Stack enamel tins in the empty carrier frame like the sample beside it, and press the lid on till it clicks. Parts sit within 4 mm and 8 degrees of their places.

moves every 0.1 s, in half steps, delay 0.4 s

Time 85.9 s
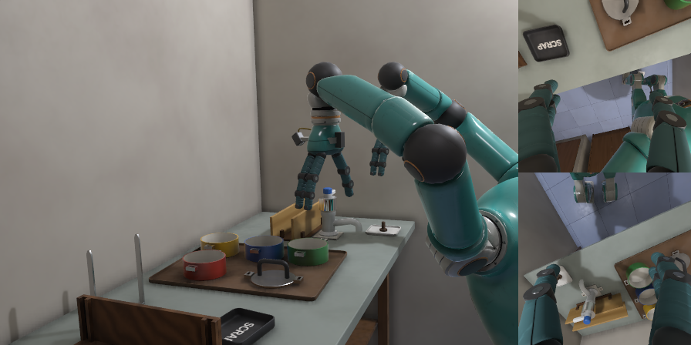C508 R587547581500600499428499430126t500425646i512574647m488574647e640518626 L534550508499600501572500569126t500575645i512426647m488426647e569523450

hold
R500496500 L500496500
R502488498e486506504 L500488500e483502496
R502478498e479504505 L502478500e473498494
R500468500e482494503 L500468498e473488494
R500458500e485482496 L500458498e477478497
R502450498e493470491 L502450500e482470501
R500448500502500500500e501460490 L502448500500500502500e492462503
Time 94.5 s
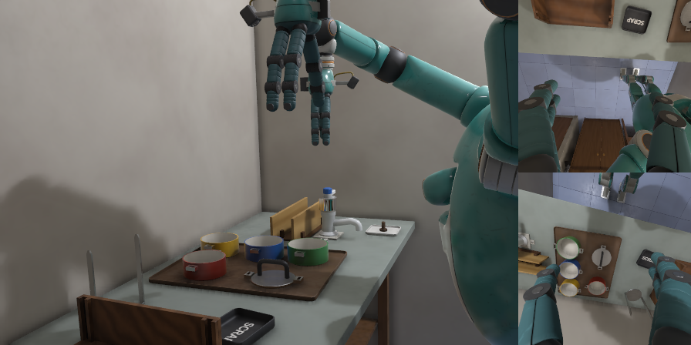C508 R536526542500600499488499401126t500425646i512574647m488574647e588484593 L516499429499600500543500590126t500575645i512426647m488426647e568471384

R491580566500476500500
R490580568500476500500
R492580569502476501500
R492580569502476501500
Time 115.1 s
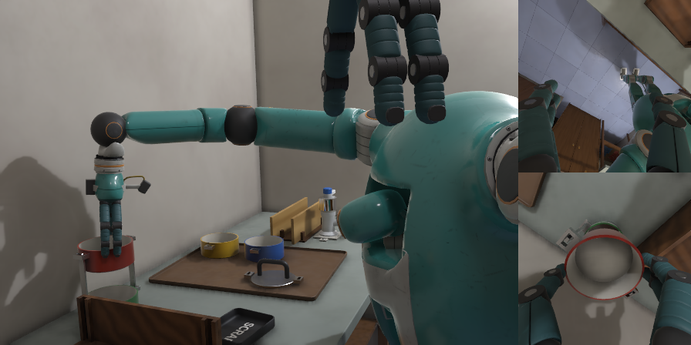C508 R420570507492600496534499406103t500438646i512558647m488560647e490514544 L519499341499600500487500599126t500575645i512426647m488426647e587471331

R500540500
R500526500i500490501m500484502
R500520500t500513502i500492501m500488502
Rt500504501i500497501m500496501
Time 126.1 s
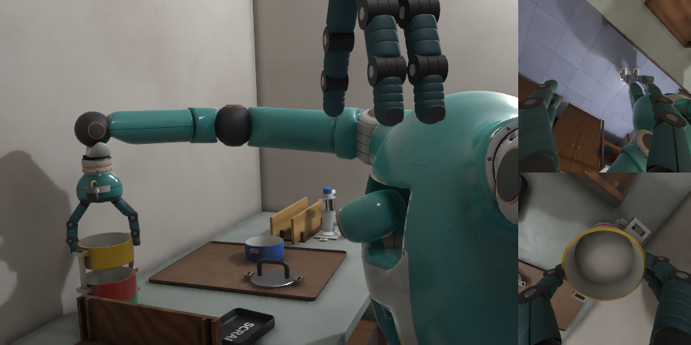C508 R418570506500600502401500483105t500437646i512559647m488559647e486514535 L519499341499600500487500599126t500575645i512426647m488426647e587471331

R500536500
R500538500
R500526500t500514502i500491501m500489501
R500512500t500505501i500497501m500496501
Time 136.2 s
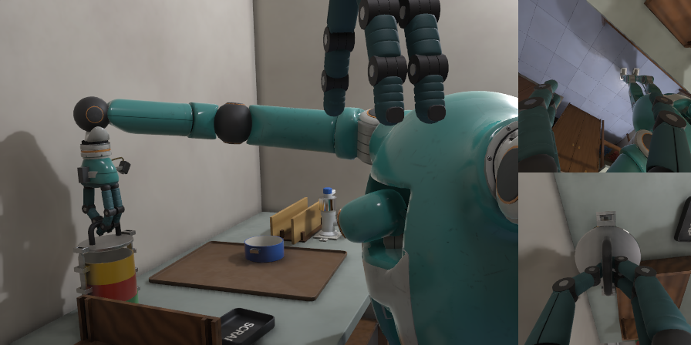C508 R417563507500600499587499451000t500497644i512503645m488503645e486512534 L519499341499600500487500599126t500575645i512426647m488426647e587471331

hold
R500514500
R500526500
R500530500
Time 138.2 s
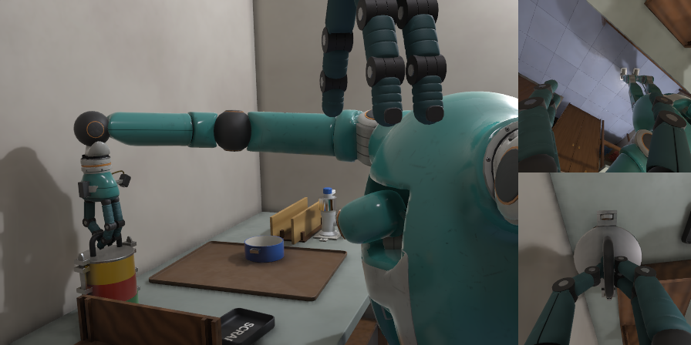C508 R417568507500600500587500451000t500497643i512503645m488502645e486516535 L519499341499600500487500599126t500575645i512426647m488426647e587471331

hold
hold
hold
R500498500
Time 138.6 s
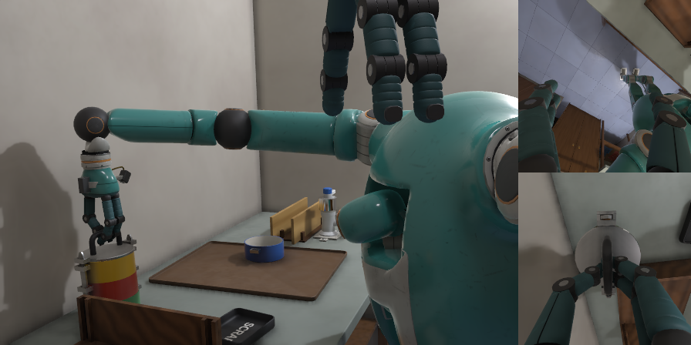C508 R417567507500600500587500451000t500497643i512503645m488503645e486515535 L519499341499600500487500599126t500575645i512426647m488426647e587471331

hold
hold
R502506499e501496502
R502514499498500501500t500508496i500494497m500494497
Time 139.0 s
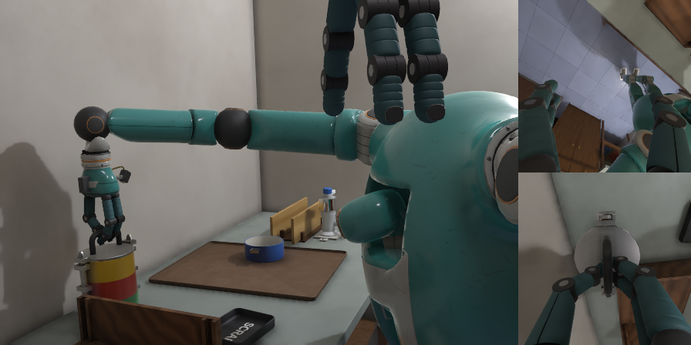C508 R417567507500600500587500451000t500497643i512503645m488503645e486515535 L519499341499600500487500599126t500575645i512426647m488426647e587471331

Rt500501500i500499500m500500499
Rt500492502i500507501m500507501
R498502501t500484501i500515501m500515501
Rt500479501i500519501m500518501
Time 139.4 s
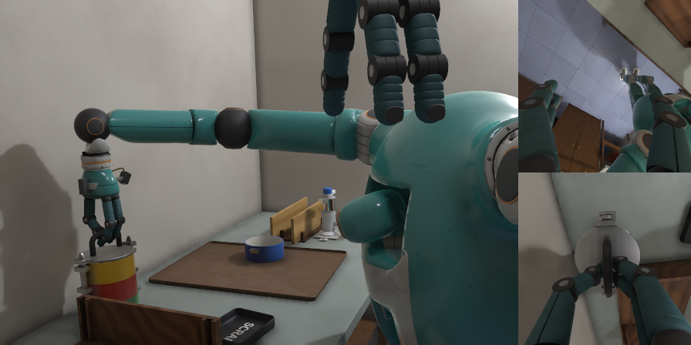C508 R417568507500600499587500451000t500497643i512503645m488503646e486515535 L519499341499600500487500599126t500575645i512426647m488426647e587471331

R500498500t500474501i500526501m500526501
R501494502t500497500i500502500m500503500
R501478502t500497500i500504500m500504500
R500458500t500497500i500503500m500504500
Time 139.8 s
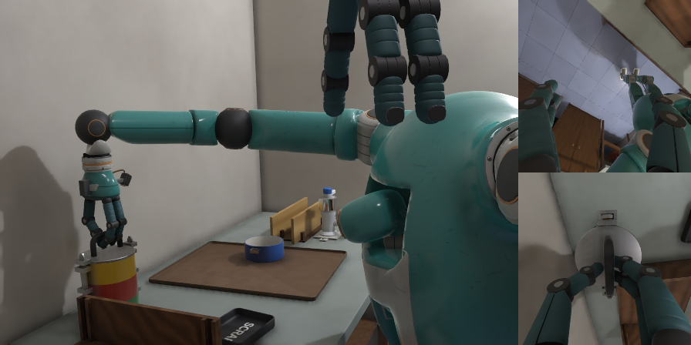C508 R417569507500600499587500451009t500486645i512513646m488512646e487515535 L519499341499600500487500599126t500575645i512426647m488426647e587471331

R500440500t500485500i500515500m500515500
R502430499t500498500i500503500m500503500
R502426499t500494500i500507500m500507500
R500428500
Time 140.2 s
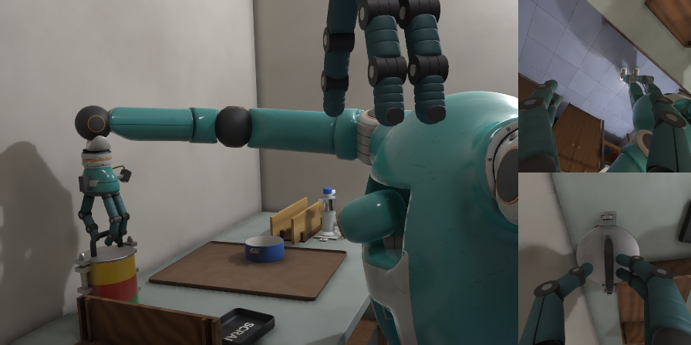C508 R417564507500600499587500451036t500473646i512526647m488526647e487513535 L519499341499600500487500599126t500575645i512426647m488426647e587471331

R500440500t500487500i500512500m500513500
R500456500t500481500i500519500m500519500
R500476500t500475499i500524499m500524499
Rt500474499i500522500m500526499
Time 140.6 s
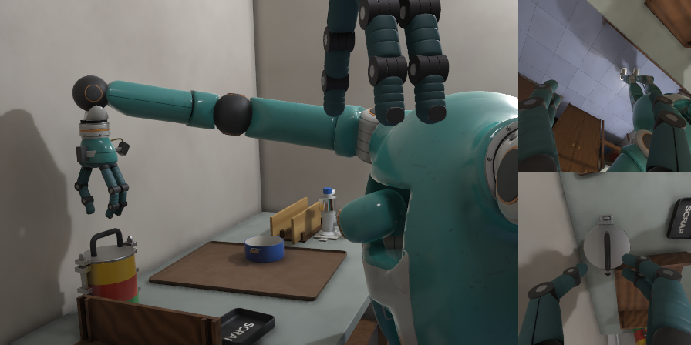C508 R417550507500600499587500451052t500465646i512534647m488534647e487507533 L519499341499600500487500599126t500575645i512426647m488426647e587471331

Rt500479500i500522500m500518500
Rt500488500i500514499m500513499
Rt500495500i500507499
hold
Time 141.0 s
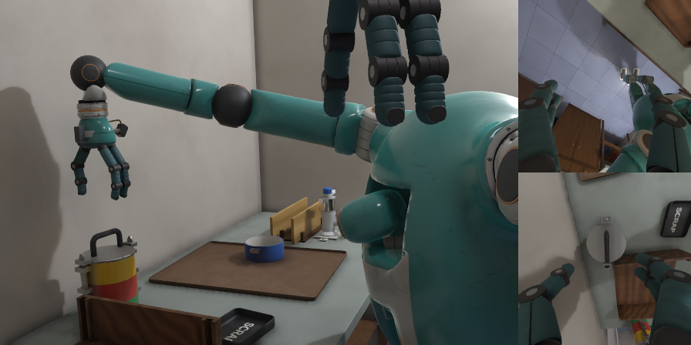C508 R417542507500600499587500451097t500442646i512556647m488556647e486503529 L519499341499600500487500599126t500575645i512426647m488426647e587471331

Rm500501500
hold
hold
hold
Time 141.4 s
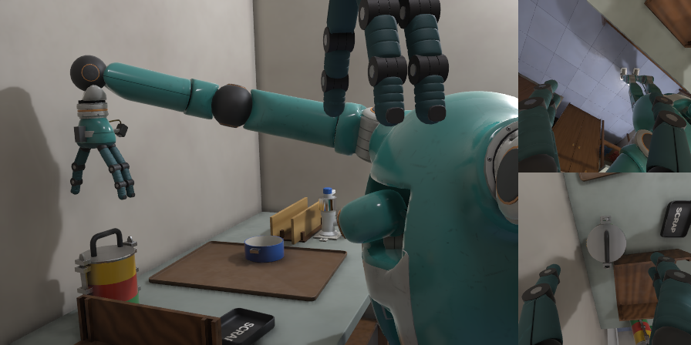C508 R417542507500600499587500451126t500425646i512573647m488573646e486503529 L519499341499600500487500599126t500575645i512426647m488426647e587471331

hold
hold
hold
hold
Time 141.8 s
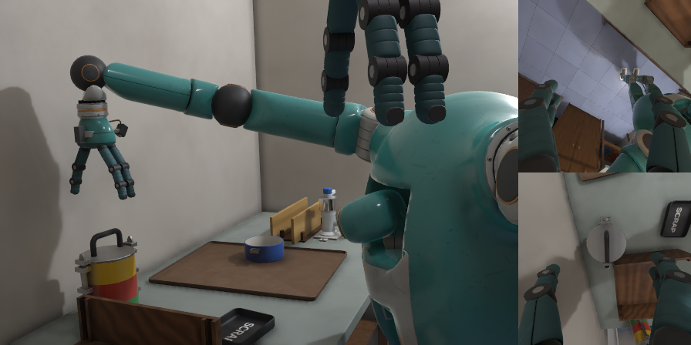C508 R417542507500600499587500451126t500425646i512574647m488574646e486503529 L519499341499600500487500599126t500575645i512426647m488426647e587471331

hold
hold
hold
hold
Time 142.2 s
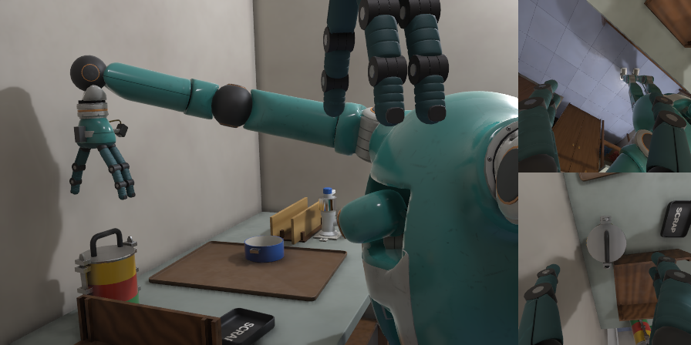C508 R417542507500600499587500451126t500425646i512574647m488574646e486503529 L519499341499600500487500599126t500575645i512426647m488426647e587471331

done
